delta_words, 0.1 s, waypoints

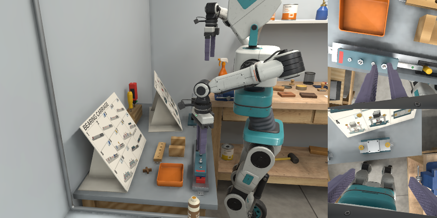R 261 236 1510, 0 100 0, 37 0 93, 128. L 146 528 951, 0 100 -1, -19 1 98, 22. Base. Camera 623, -1 34 94, 100 2 0

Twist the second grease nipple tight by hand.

R right 0 L right 3 up 22 tipaway 0 open 38 B500500500
